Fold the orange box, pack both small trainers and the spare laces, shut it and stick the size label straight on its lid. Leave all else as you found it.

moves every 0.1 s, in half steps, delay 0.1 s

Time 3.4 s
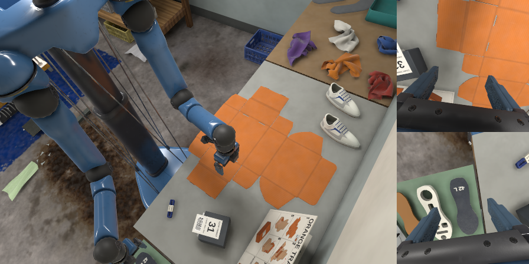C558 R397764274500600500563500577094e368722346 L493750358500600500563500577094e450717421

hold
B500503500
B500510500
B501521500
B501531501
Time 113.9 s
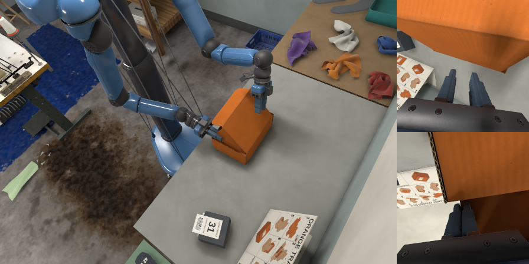C558 R488767398581510443558502582006e368731446 L530751418492589455561540568028e482722498

L485514501
hold
hold
hold
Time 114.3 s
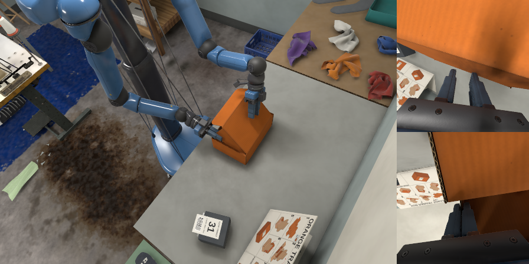C558 R488767398581510443558502582006e368731446 L525756417491589455560541568028e478724500

hold
R500500500500500500522 L497500503
R497500503502500501500 L496502505
R477496517508500507500 L497502503
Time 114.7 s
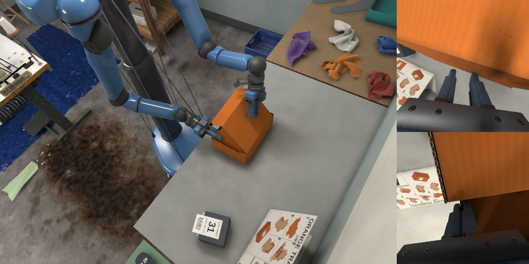C558 R488767398581510442558502582006e368731446 L525756417491589455560541568028e478724500

R454492530513502516500
R448486542516500519500
R448480553518494520500
R458476561520488520500
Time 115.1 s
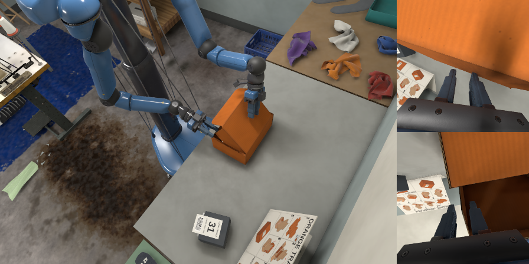C558 R477765407579528446557499582028e354727445 L525756417491589455560541568028e478725500

R473474567521484519500
R497470570522482515500
R524468571521480512500 L497504503
R543466574522478510500 L494506504
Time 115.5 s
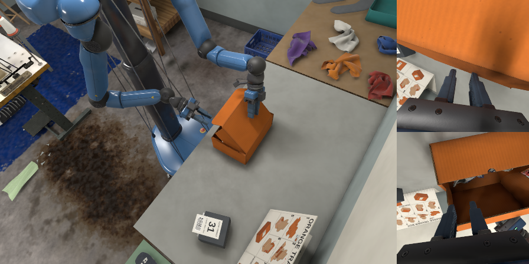C558 R476758422581545463546492589028e349725440 L524756417491589455561541568028e477725501

R547464573522476510500 L493506506
R548480548517482506500 L491508507
R549512506 L488510508
R542536480502498501500 L488512508
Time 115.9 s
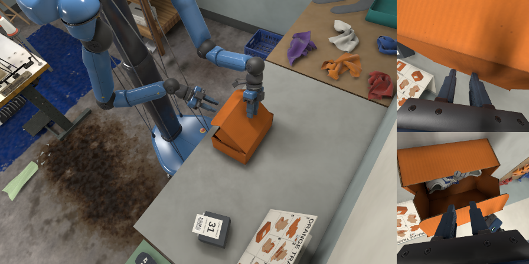C558 R487755432582553478535483592028e359728441 L523757419491589455561541568028e476726502

R529548479 L488512508
R521548484 L486514508
R516540487 L489516507
R512530492 L491516507
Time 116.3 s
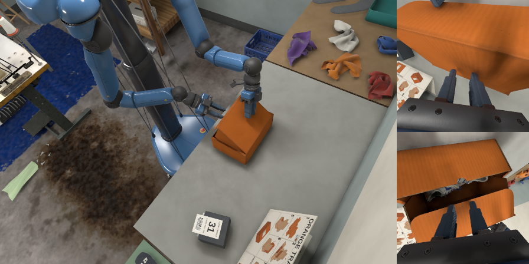C558 R491764428582553479535483592028e363730443 L521759420491589455561541568028e474726504

R506522496 L490516509
R501514498 L488518508
R497510501 L489520507
R494510504 L491520507
